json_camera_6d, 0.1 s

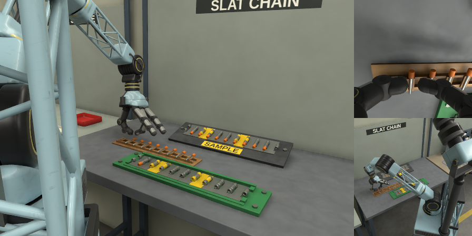R -175 66 1094, 3 100 4, 84 0 -54, 14, tips 0 -20 158, 30 125 157, 0 17 161, -30 125 157. Camera 394, 2 -96 -26
{"arm": {"position": [-0.175, 0.066, 1.094], "rotation": [0.537, -0.055, 0.842, 0.843, -0.003, -0.538], "gripper": 0.014, "thumb": [0.000, -0.020, 0.158], "index": [0.030, 0.125, 0.157], "middle": [0.000, 0.017, 0.161], "ring": [-0.030, 0.125, 0.157]}}

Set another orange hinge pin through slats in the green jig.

{"arm": {"position": [-0.174, 0.076, 1.096], "rotation": [0.536, -0.056, 0.842, 0.844, -0.002, -0.537], "gripper": 0.014, "thumb": [0.000, -0.019, 0.158], "index": [0.030, 0.125, 0.157], "middle": [0.000, 0.017, 0.160], "ring": [-0.030, 0.124, 0.157]}}
